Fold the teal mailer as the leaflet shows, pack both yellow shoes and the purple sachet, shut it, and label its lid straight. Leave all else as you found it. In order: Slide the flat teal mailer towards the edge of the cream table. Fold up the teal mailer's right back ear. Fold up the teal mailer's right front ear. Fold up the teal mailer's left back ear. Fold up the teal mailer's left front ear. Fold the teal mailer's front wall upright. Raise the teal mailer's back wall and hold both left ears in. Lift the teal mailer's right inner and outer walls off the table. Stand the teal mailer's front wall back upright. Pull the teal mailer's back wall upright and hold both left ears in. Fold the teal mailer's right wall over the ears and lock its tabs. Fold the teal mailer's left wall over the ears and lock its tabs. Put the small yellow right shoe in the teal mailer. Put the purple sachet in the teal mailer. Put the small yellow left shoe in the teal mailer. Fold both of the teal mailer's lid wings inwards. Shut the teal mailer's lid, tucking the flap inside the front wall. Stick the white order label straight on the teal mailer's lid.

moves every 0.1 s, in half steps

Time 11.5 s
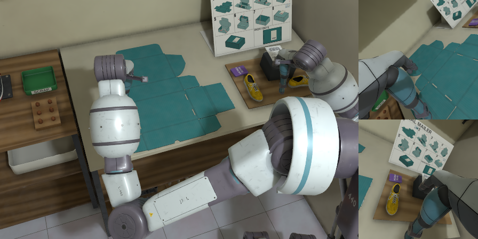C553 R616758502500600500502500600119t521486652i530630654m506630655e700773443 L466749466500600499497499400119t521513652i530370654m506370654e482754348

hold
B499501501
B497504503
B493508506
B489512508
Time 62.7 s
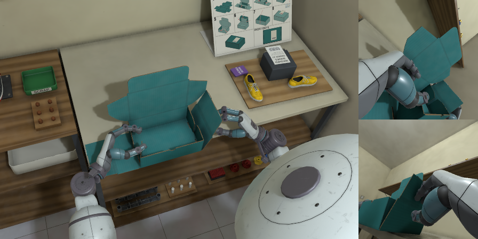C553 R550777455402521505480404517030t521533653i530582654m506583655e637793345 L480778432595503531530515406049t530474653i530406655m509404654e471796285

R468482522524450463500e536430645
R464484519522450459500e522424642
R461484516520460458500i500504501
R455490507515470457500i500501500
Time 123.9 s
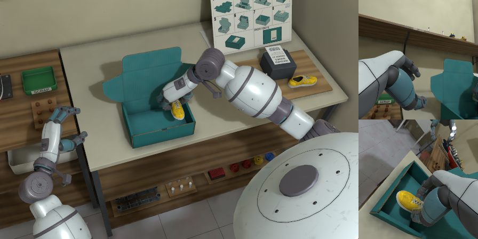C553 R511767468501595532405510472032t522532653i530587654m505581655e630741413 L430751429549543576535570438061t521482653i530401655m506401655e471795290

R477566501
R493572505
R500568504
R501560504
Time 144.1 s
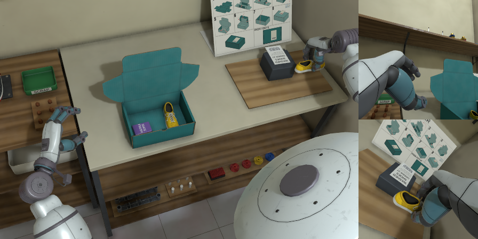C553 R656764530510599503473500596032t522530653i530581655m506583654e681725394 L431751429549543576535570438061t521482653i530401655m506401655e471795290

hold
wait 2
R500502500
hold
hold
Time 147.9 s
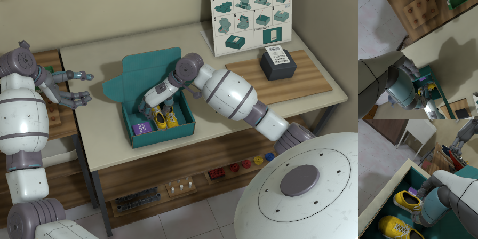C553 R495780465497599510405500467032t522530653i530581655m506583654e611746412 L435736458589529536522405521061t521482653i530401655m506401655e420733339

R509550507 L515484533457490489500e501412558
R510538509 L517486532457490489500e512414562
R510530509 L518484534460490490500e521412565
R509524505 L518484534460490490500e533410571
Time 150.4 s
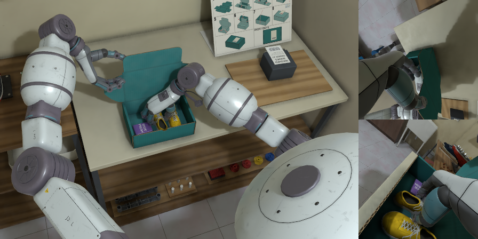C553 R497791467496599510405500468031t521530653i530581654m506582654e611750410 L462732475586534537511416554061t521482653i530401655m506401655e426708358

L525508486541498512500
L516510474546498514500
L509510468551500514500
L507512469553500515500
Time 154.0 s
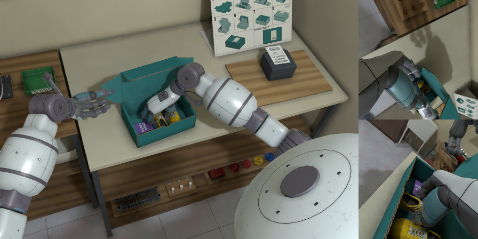C553 R497791467496599510405500467032t519529653i530580654m505583654e611750410 L450749455580518557532406486060t522482653i530402654m506402654e404732307

Rt503515497
hold
hold
R501508502t501507499i500496499m500498500 L474488484523512515500t500497500i500503500m500503500
R500504500t500499500i500499500m500499500 L450474471546524529500t500495500i500505500m500505500
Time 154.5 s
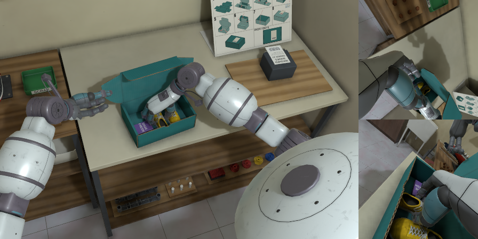C553 R497791467496599510405500467032t519529653i530580655m505583655e611750410 L446747453582518554537411473057t522481653i530403654m506404654e403732305

R500502500i500501500m500501500 L439470466553528537500
R498502501 L448476478552528538500t500496500i500505500m500505500
R501502502t501500500i500501500m500502500 L465486499550528540500t500496500i500504500
Ri500501500 L478496522547528544500t500499500i500501500m499500500
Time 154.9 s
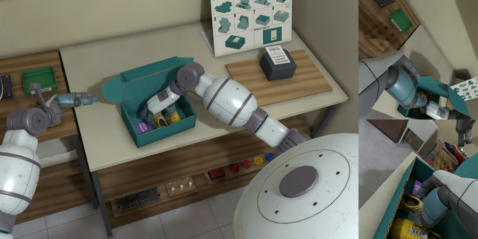C553 R497790467497599510405500468037t519526653i530582655m505585655e611750410 L437743449587525543549442435047t522476653i530409654m506409654e401733294

R501500504t501496500i500505500m500506500 L494506543543528548500t500493499i500504500m500502500e517518532
R503498503t502496500i500510500m500507500 L502514559540526551500t500498500i500501500m500501500e523518551
R504490500505498502500i500510500 L510518567540524553500t500494499i500504500m500502500e528522560
R507478497510494504500t502499500i500504500m500502500 L513520564536522548500t499502500i500499500m500500501e529524557
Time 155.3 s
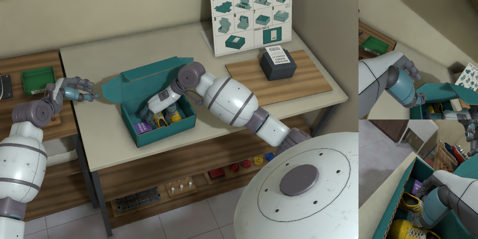C553 R498789467496599513406500466048t521523653i530592655m505591655e612749410 L437746462582545536547484413040t522472653i530412654m506410654e406738304

R512448493522488511500t501501500m500499500 L509510539523514530500
R517424484533482517500t500502500 L504504511509504512500
R524414473529486519500t500502500i500499500 L499500498m500500499
R529418469516494519500t500502500 L501500497
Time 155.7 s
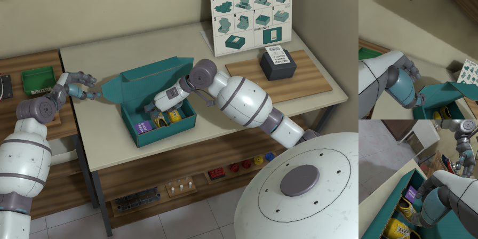C553 R501772464482593531410497457045t521525653i530590655m505590655e624749409 L438747465579550536544495410044t521474653i530410654m506410654e408739309

R537432485500508526500
R549452504487520533500
R562470525477530539500
R569478539468536543500
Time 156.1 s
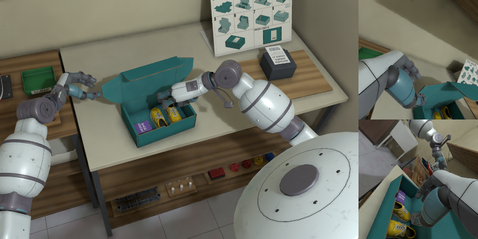C553 R510762465467590528408475470044t521526653i530590655m505590655e638754401 L438747465579550536544495411044t521474653i530410654m506410654e408739309

R571484543465540546500
R572486545465542546500
R571488543465542546500e549544433
R571488543467542546500
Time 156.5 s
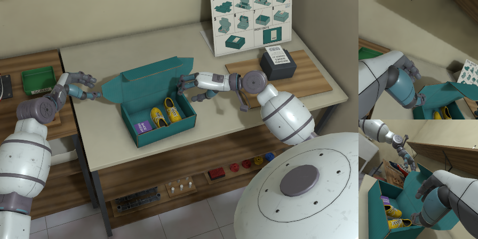C553 R526757474442579518422439512044t521526653i530590655m505590655e650763388 L438747465579550536544495411044t521474653i530410654m506410654e408740309

R569490544467542546500
R566490542466540544500
R558490544462538541500
R547488548458534534500
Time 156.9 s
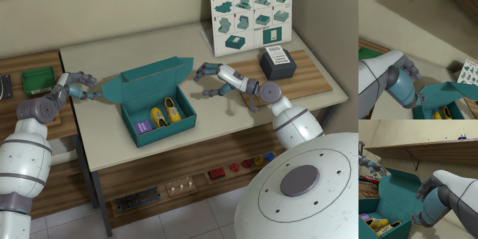C553 R537753482426565519448427545044t521526653i530590655m505590655e655771375 L438747465579550536544495411044t521474653i530410654m506410654e408740309

R532488554452526526500
R517486560448518516500
R500486565443508508500
R488486567438500501500
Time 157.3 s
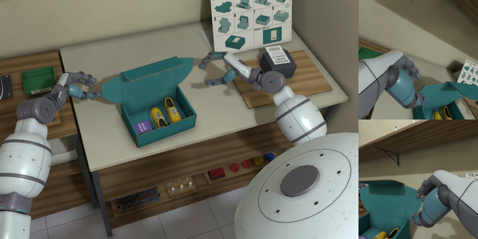C553 R541750493419559505464445576044t521526653i530590655m505590655e654766382 L438747465579550536544495411044t521474653i530410654m506410654e408740309

R479486571434496496500
R473486573433492494500
R471486572433490494500
R474486564437492493500
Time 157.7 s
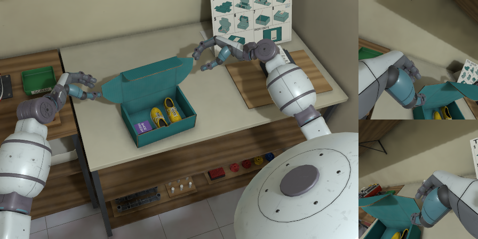C553 R535746509422552466457495590044t521526653i530590655m505590655e640751403 L438747465579550536544494411044t521474653i530410654m506410654e408740309

R483490539461496494500
hold
hold
hold
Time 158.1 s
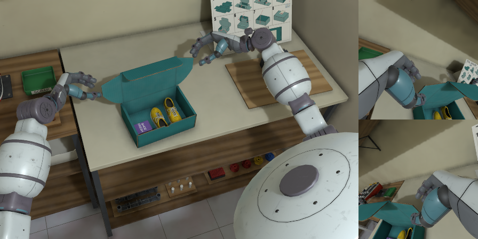C553 R534745512424549459456506589044t521526653i530590655m505590655e634744410 L438748465579550536544494411044t521474653i530410654m506410654e408740309

hold
hold
R499502503
hold
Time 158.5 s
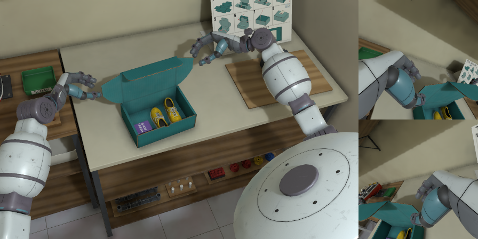C553 R534745512424550459456506590044t521526653i530590655m505590655e634744410 L438748465579550536544494411044t521474653i530410654m506410654e408740309

R500500500
hold
hold
R484510493t500502500i500498500m500498500 L516510507t500499500i500501500m500501500
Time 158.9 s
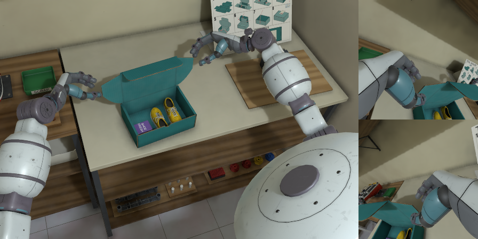C553 R534745512423550459456506590044t521526653i530590655m505590655e634744410 L438747465579550536544494411044t521474653i530410654m506410654e408740309

R468520485t500505500i500495500m500495500 L532520515t500495500i500505500m500504500
R460528480503500501500t500505500i500495500m500495500 L540528519503500501500
R463524483t500505500i500495500m500495500 L535524518i500505500m500504500
R475516486t500505500i500495500m500495500e496508495 L523516510t500497500i500505500m500504500
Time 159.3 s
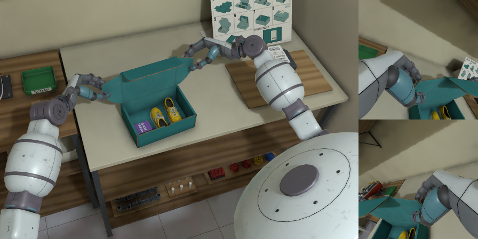C553 R526751508423550460456504590033t522531653i530584655m505584655e631748408 L446753469579550536544496410034t521470653i530416654m506414654e411743311

R489504494t500505500i500495500m500495500 L510504504t500497500i500505500m500504500
R499500498t500505500i500495500m500495500 L502500499t500497500i500505500m500504500
Rt500505500i500494500m500495500 Lt500496500i500505500m500504500
Rt500505500i500494500m500495500 Lt500496500i500505500m500504500
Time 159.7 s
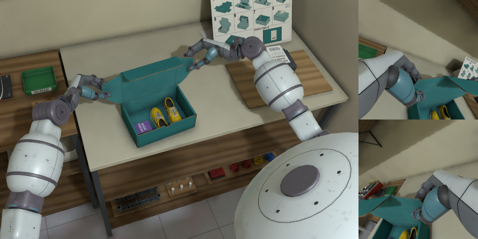C553 R525751508423550460456504590020t522537653i530577655m505578655e631748408 L447753469578550537544496411025t521466653i530422655m506420654e412743312

Rt500505500i500494500m500495500 Lt500496500i500505500m500504500
Rt500505500i500494500m500495500 Lt500496500i500505500m500504500
Rt499505500i500494500m500495500 Lt500496500i500505500m500504500
Rt499505500i500494500m500495500 Lt500496500i500505500m500504500
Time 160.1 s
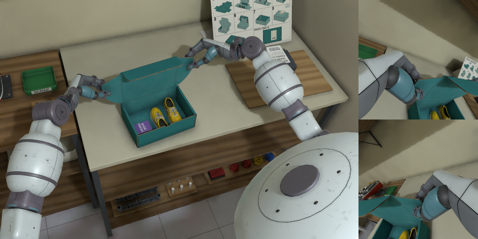C553 R525751508423550460456504590007t521543654i530570655m505571655e631748408 L447753469578550537544496411014t522461653i530428655m506425654e412743312

Rt500505500i500494500m500494500 Lt500496500i500505500m500504500
Rt500505500i500495500m500494500 Lt500496500i500505500m500504500
R499500498500502500500 L502500499500496500500t500496500i500506500m500504500
R503500490501516497500t501506498i500496498m500499499 L510500492498484501500t500496500m500504500
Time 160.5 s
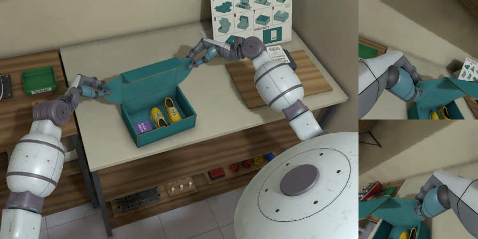C553 R525751508423550462458505591000t521546654i530566655m505567655e632748408 L447753469577550539547496412004t522456653i530434655m506429654e411743312

R504500479501530497500t501512496i500493497m501498498 L517502483497470503500t500496500m500504500
R505500470501536497500t501516494i499491496m501496497 L523498478497464503500t499500500m500505500
R504500466501540497500t502514495 L525496477499460503500t499500500i500503499m500502500
R502500467501542497500t502514495i499490496m500492496 L527498481499458503500t501494498i500506498m500501499
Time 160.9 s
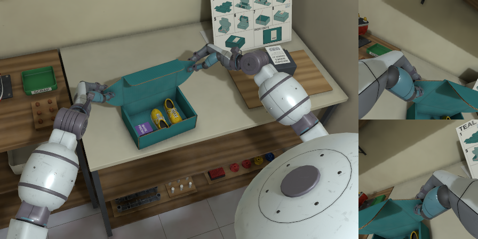C553 R526751503416553485485505599000t521548653i529565655m506569655e644753400 L451753465563553557569495428001t521456653i530436655m506432655e412748305

R499498466503542497500 L527500481497456503500t502487496i499508497m500501498
R495498461502544495500i500491497e514534464 L531500481498454505500t503485495i499509496m500503497e558568511
R488500453502548495500e489548461 L540500482499452507500m500505498
R481502447504550494500 L551502482499450507500t503489497
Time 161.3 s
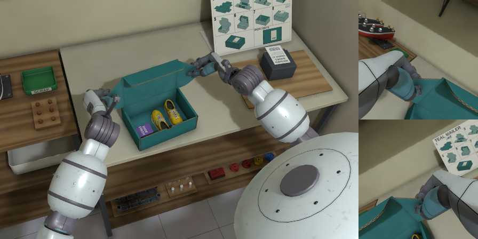C553 R527751496418556514519502598000t520549653i530566655m505568654e647761392 L455753461538556574590498456000t520452652i529435655m505431654e423762305

R472504440507550495500 L561506486499450509500i500512496
R467510440511548496500i499488496m501495498 L567512490504450509500t502489497i500512496m501504499e601562554
R468520442515546500500 L568522492509454512500e600556546
R474530446521536504500 L562532488517464515500e585550520
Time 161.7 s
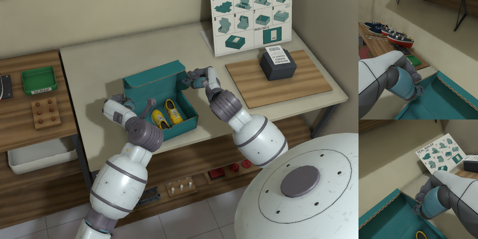C553 R523752485429553547552494585000t523547653i530570657m506564653e632777379 L466754457506552585599506490000t523454653i531432656m506435653e443775314

R486542449529522508500i499485494m500499499 L549544483523478519500e556544484
R496552457533510508500 L538556481526488522500e531536460
R500560461535504507500e510546406 L529564480527496524500
R500562468535502506500t499514496i500483494m500500501e506540407 L524566484523498525500
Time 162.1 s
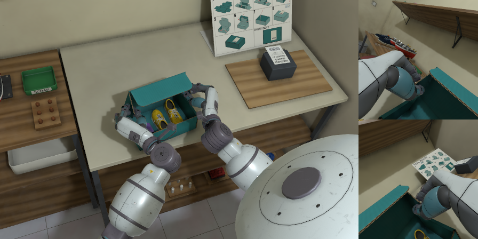C553 R525760477432534565561476576000t523548653i529571657m506564653e629789359 L472762451489533594597524503000t524453653i531430657m506436653e451782307

R498564473534502504500e495536412 L521570487519498527500
R496554480526500500500t498512496m500498500e487528430 L516558491514500520500
R493532488514498499500e492514464 L510538498506502510500
R490512496
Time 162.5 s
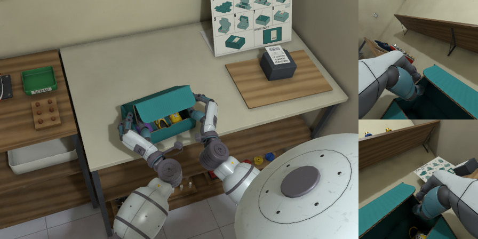C553 R526768474434522571563465569000t523547653i530573657m506563653e628795345 L474769448484521596593535508000t525453653i531429657m506436653e453785301

hold
hold
Rt498511496i500484494
Rt499504499i500493498
Rt500499500i499500500m500501500
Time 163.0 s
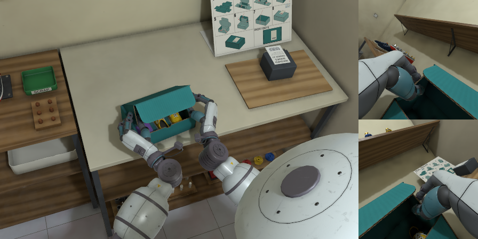C553 R525768474433522571563465569001t524547654i530574657m506563653e627795345 L474769448484521596594534508000t525453653i531429657m506436653e453785301

Ri499500500
Rt499499500i500499500
Ri500499499m500502500
Rt499498500i500500499m500503500
